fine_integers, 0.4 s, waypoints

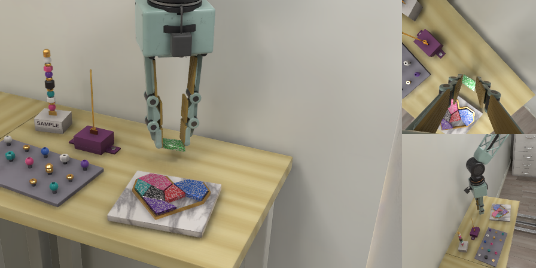R 718 624 65, 1 2 -100, 61 -79 -1, 38. Camera -129 234 560, 82 32 -47, 38 -92 3
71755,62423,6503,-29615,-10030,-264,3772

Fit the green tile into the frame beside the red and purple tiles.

63548,57723,6420,-26401,-16965,41,2814
